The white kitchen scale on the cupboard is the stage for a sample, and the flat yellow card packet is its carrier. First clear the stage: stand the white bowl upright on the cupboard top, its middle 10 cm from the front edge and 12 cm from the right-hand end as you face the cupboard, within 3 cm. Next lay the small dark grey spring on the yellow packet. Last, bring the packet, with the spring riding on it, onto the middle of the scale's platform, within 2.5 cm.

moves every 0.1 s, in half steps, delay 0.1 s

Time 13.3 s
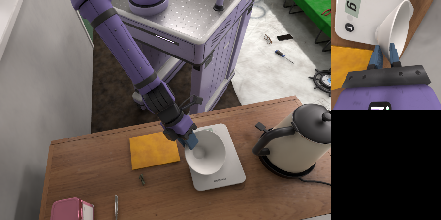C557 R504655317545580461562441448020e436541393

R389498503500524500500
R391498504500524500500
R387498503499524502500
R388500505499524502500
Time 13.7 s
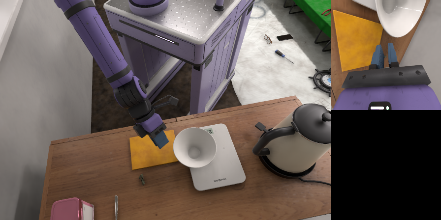C557 R483655317539580455553441439003e428537397

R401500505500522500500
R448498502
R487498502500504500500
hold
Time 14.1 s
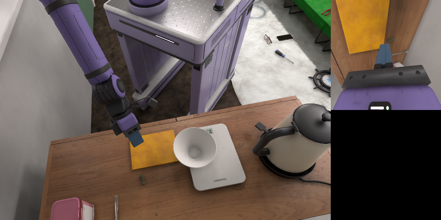C557 R467655318533580451545441433000e420536402

hold
hold
R517496507500494500540
R535492514500486500540
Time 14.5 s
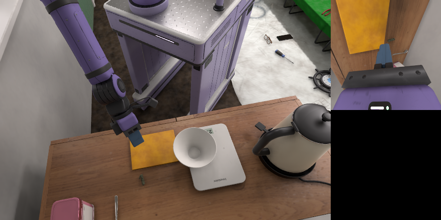C557 R468655318534580451546441434002e421535402

R558488523500476500540
R573486529500468500521
R582486532500464500500
R579488531500466500500
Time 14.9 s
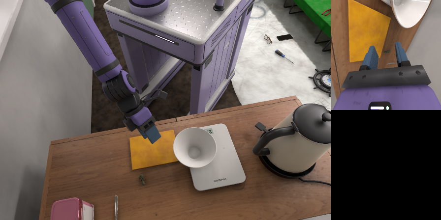C557 R481653323542581458557441443044e420536402

R561490526501474498500
R543492519501482498500
R522494510
R507496504498496499500
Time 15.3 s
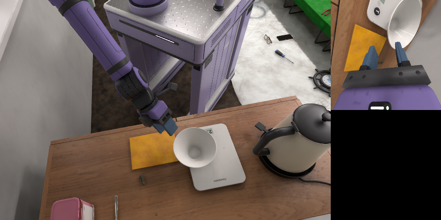C557 R493652328549581466566441454044e420538401

hold
R500498500500500500500
R502500501
R507508496
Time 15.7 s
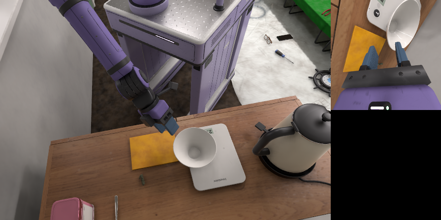C557 R493652328549580466566440455044e419539401

R515520492
R522530490
R523536486
R525534484
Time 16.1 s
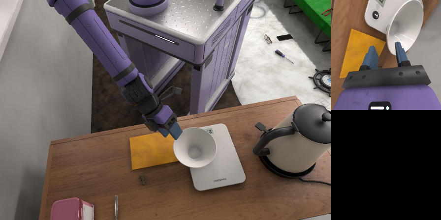C557 R497658325549580466566440455044e423544396

R525534486
R520530487
R515524490
R510510495500500500500
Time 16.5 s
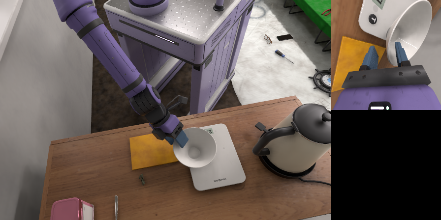C557 R501665322549580466566440455044e428550392

hold
hold
R499498502500500500460
R499498502500500500460
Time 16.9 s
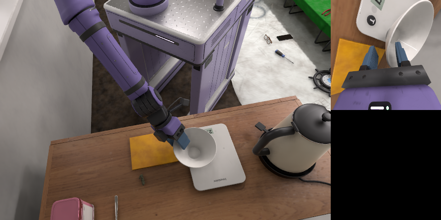C557 R502666321549580467566441455044e428550391

R499498502500500500462
hold
hold
hold
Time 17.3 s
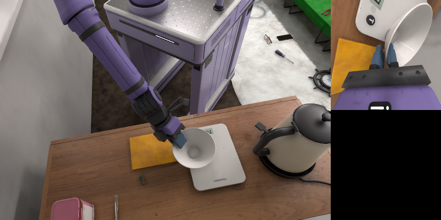C557 R502665321550580466566440455013e427551391

hold
hold
R499482504
R493462502501504502500
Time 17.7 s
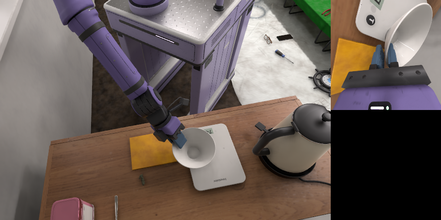C557 R501664321549580467566440455013e427550392

R471446500500510500500
R438448499500516500500
R411466499498522499500
R398486500498526499500
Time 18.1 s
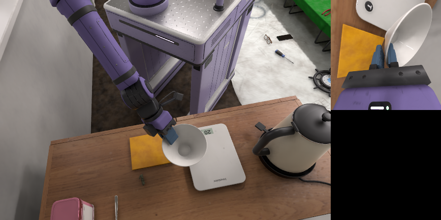C557 R489655321545581461561441447013e424540398

R392498500500528500500
R392498500500528500500
R392498500498528499500
R390498499498528499500
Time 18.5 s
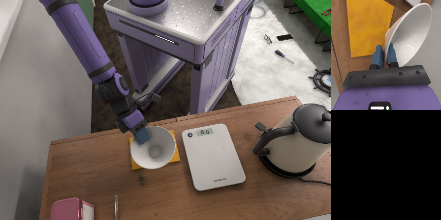C557 R469655321537581454551441437013e418537403

R392498500498526499500
R390496499498528499500
R392496500500528500500
R390498499499528502500
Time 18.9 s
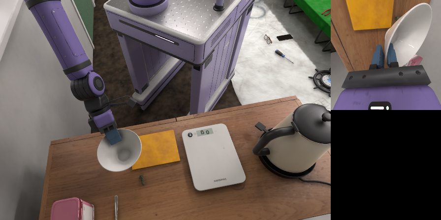C557 R442656320525581447534441427013e408535410

R392498500498528501500
R396500501498528499500
R404508501500524500500
R416520501500518500500
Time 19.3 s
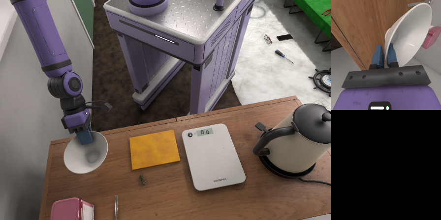C557 R421656320515581443520441422013e404535413

R441532502498510501500
R458540502498506501500
R476540504
R483534501
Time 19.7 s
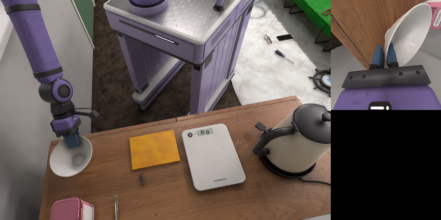C557 R408665320510581442515441421013e397543413

R491524502
R499512502
hold
hold
